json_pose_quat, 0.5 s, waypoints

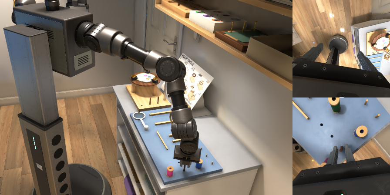R 75 -751 59, 32 12 -94, 37 -93 0, 22. L 420 222 499, 0 0 -100, 42 -91 0, 110. Base. Camera -809 -1058 930, 74 45 -50, 54 -84 5
{"right": {"position": [0.075, -0.751, 0.059], "rotation": [0.030, -0.968, -0.183, -0.169], "gripper": 0.022}, "left": {"position": [0.420, 0.222, 0.499], "rotation": [0.000, 0.976, 0.217, 0.000], "gripper": 0.110}, "base": [0.000, 0.000, 0.000]}

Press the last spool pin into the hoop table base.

{"right": {"rotation": [0.031, -0.968, -0.183, -0.171], "gripper": 0.000}}
